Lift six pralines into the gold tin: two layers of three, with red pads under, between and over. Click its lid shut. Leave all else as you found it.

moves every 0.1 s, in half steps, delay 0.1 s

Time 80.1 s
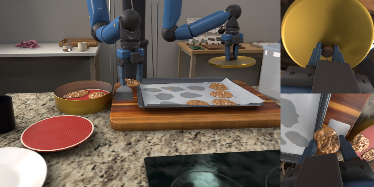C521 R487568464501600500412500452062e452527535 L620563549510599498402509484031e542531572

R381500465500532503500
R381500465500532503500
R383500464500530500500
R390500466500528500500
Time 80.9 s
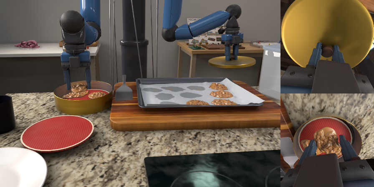C521 R445569451501600500401501487062e443526530 L620563549510599498402509484031e542531572

hold
hold
R501520502
R501542502
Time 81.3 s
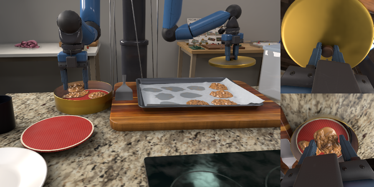C521 R444569451500600499401500488062e442526530 L620563550510599498402509484031e542531572

R498550501
R498548501
R501538502
R501526502500500500509
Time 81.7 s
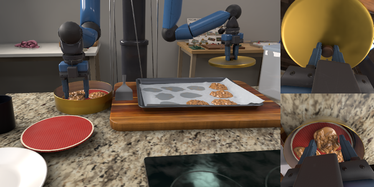C521 R443579451500600499401500488062e442527531 L620563549510599498402509484031e542531572

R500512500
hold
hold
hold
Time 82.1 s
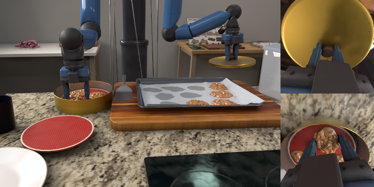C521 R444582451500600500401500488062e442527531 L620563550510599498402509484031e542531572

hold
hold
hold
R500474500
R502446499498500501497
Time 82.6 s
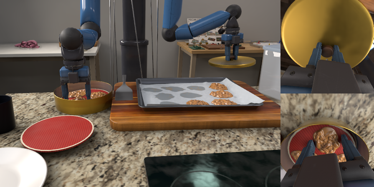C521 R444580451500600499401500488071e442527531 L620563549510599498402509484031e542531572

R507430489493492511500
R512428480488480523500
R522452467479468535500
R530482455474460544500
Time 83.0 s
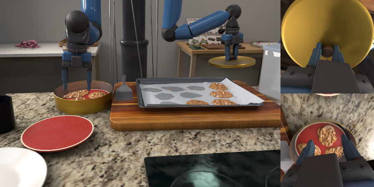C521 R446566447485598488405482475068e446526531 L620563549510599498402509484031e542531572

R534494449471456550497
R535494448468456549500
R535492448468456549497
R536492450468456549500
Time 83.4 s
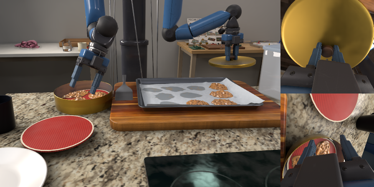C521 R454565435459581458432442455062e451527534 L620563549510599498402509484031e542531572

R536496450469456548497
R534504449471458544500
R520528458480472529497
R503550469490486513500
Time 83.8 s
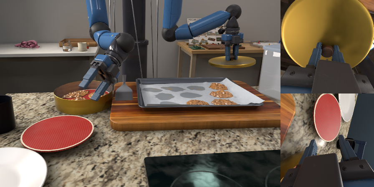C521 R461566425453556432467417455056e453527536 L620563550510599498402509484031e542531572

R491554476497494505497
R487546484
R492526494499500498497
R497510500
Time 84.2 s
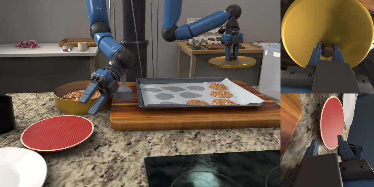C521 R459575421453554430470416455050e454526533 L620563549510599498402509484031e542531572

R498502501502500499497
hold
R500498500500500500497
R500500500
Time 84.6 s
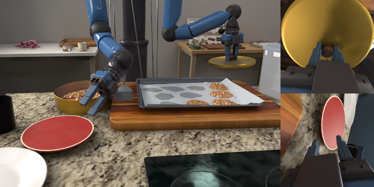C521 R459576421453554430470416455044e454526533 L620563550510599498402509484031e542531572

R500500500500500500497
hold
R500500500500500500497
hold
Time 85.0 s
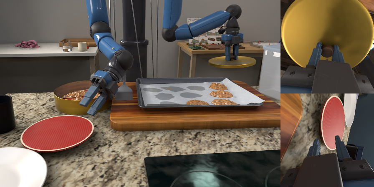C521 R459576421453554430470416455038e454526533 L620563549510599498402509484031e542531572

R500500500500500500497
hold
R500498500500500500497
hold
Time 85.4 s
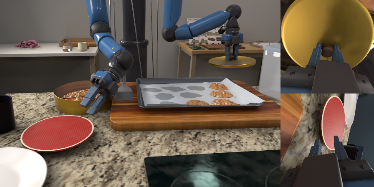C521 R459576421453554430470416455032e454526533 L620563549510599498402509484031e542531572

R498500501500500500494
R495510494500502500500
R489518483500504500500
R488520479500504500500
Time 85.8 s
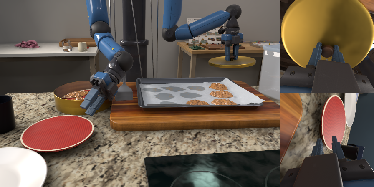C521 R459577420453554431469416455026e454526532 L620563550510599498402509484031e542531572

R488518479
R486516480
R487512484
R492496491498500501500
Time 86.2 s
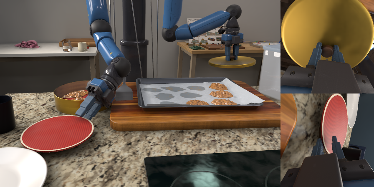C521 R456581415451554431469416456026e456524526 L620563549510599498402509484031e542531572

R497480497495500504500
R500474500489500506500
R500472500486500509500
R499468498483500511500
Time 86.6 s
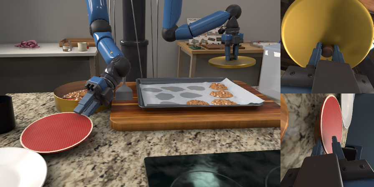C521 R455577414449547428473412462026e456524527 L620563549510599498402509484031e542531572

R497464497479500515500
R499470498480500514500
R500478500485500510500
R498486501
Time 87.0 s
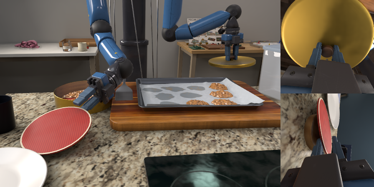C521 R455571414446533423480406473026e456524528 L620563549510599498402509484031e542531572

hold
hold
R500500500500500500474
hold
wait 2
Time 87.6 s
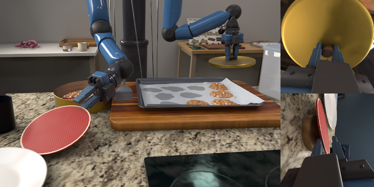C521 R455569414445531422482405475026e456524528 L620563549510599498402509484031e542531572

hold
hold
hold
hold
hold
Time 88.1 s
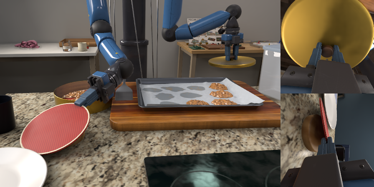C521 R455569414445531422482405475003e456524528 L620563549510599498402509484031e542531572

hold
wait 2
R502474506
R506448513
R508434529
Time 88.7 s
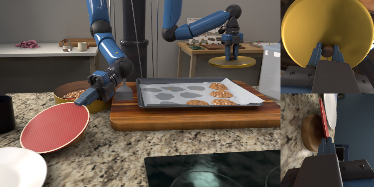C521 R455566415445531422482405475003e455526531 L620563549510599498402509484031e542531572

R509432549
R505454573501502502500
R501478590503502500500
R499490597502500499500
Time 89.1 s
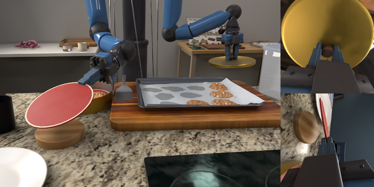C521 R457555425445532423481405474003e452529541 L620563549510599498402509484031e542531572

R500494598503500497500
R500494598
R500494598502502499500
R500496598503502497500
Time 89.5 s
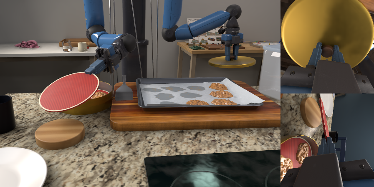C521 R457553447446535423480406472003e443531558 L620563550510599498402509484031e542531572

R500496598503500497500
R499494597503500497500
R498494592
R499496575502502499500
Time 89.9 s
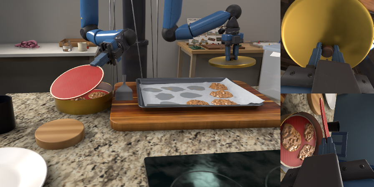C521 R457551471447538424478407469003e429529571 L620563550510599498402509484031e542531572

R499498552
R499500527
hold
R500500500
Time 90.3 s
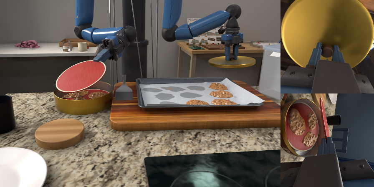C521 R457550481447538425477408469003e424528573 L620563550510599498402509484031e542531572

hold
R500504500
R497522497503500497500
R495538494
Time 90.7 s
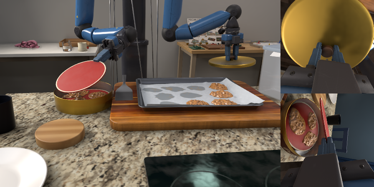C521 R457551481447539425477408469003e425528573 L620563549510599498402509484031e542531572

R494540492503498497500
R494534492504498499540
R496518495503500497540
R500504500502500499540
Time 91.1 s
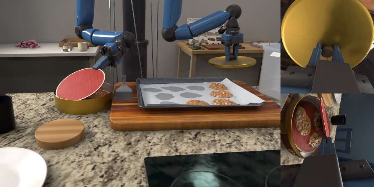C521 R456560479447542426476409466003e425529573 L620563549510599498402509484031e542531572

R501500502500500500540
R500500500500500500534
hold
hold
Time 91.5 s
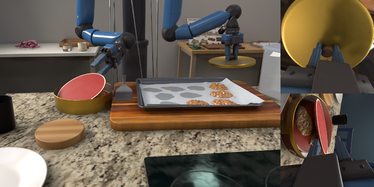C521 R456560479448542426476409466048e425529573 L620563550510599498402509484031e542531572

hold
hold
hold
R499508498512500493500
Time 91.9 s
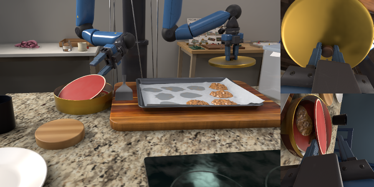C521 R456560479448542426476409466052e425529573 L620563549510599498402509484031e542531572

R497518497525500483500 L497498497
R496526495534500475500 L487498474
R496530495540500473500 L476500448497500500500
R497530497543500470500 L463500419496500501500
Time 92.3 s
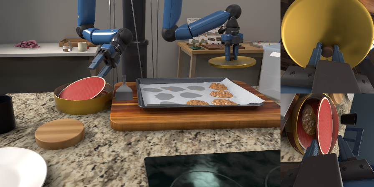C521 R455564478455563437463422449052e429529575 L618563546510599498402509484031e541531573

R499530498544500469500 L451498401495500504500
R500530500544500469500 L436498400495500504500
R503528500544500469500 L422498407494500505500
R503526503544500469500 L407494421494500505500
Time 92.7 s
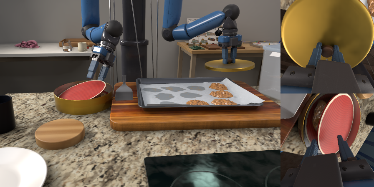C521 R455570478471586459450450430052e435530572 L608563528509600496402508483031e542531575

R503524503540500470500 L396492435494502505500
R501516504532500476500 L387494447
R500506503523500484500 L385494454497502505500
R494478502512500493500 L385494460498502507500
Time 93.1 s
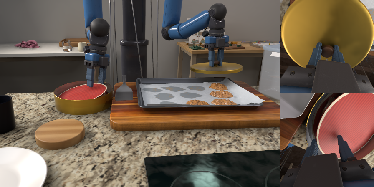C521 R456575478491599487443484419052e441531562 L586562512507599492401505484031e542530581

R483450504 L385494460499502506500
R445450506500496500500 L385496460501504504500
R405466510500492500500 L383498458499504506500
R384482512501490502500 L382498459497504505500
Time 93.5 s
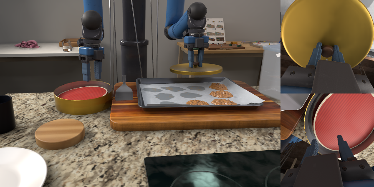C521 R447567479495600492445491417052e442531561 L558561502504600492401503486031e549530581

R375492514500490503500 L379496459495506507500
R374496513500490503500 L380496461495506507500
R376496513500488503500 L382496459498506507500
R379496513500490503500 L388498460501506507500
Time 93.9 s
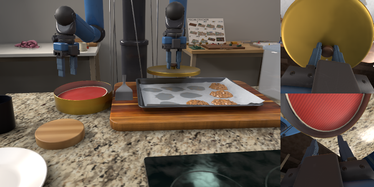C521 R420565482496600492452491413052e442531560 L531560494501599489401499490031e550531570

R384496512498492504500 L394498462503506507500
R407496509499492506500 L415496471
R435498506501494504500 L441496481503502503500
R465500505 L471498490
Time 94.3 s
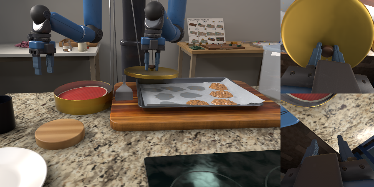C521 R399564484495599491457489410052e440531556 L512560487497600491400496493031e545531560

L493498498
hold
hold
hold
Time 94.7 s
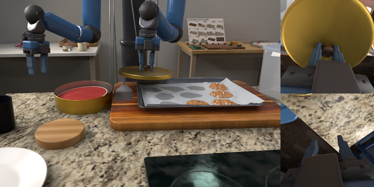C521 R395564485494599491458489410052e439531554 L508560486496600492400496493031e544530558

hold
L497500500
L494500499
L494500499
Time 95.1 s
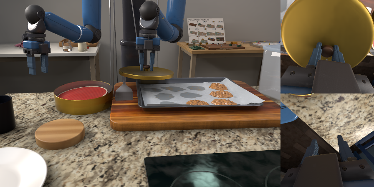C521 R395564485494599491458489410052e439531555 L508560486496600492400496493031e544530558

R501498502
hold
hold
L494498499
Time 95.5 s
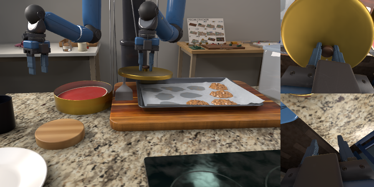C521 R395564485494599491458489410052e439531555 L508560486496600492400496493031e543530557

L472500491
L446500482503500500500
L420500472504500499500
L401502467506500498500
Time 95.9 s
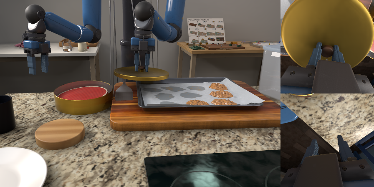C521 R395564485494599491458489410052e439531555 L499561483496600493400496493031e538528550

L394502465
L394500465504500499500
L394500465504500499500
L397500465504500499500
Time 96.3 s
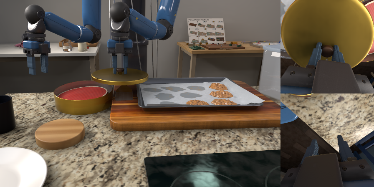C521 R395564485494599491458489410052e439531555 L476561475499600497400499493031e523521536

L404502467
L411504469503500500500
L429508476
L445512480500500500500
